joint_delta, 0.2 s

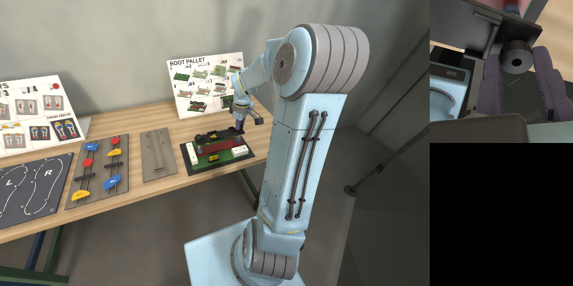R joints 29 18 17 110 -23 61 -58, 482 -114 988, 0 0 -100, 55 -84 0, 26. Torso joints 460. Camera 15 158 1447, 65 -23 -73, -34 -94 0

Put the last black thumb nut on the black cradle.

R450504444492520499747474
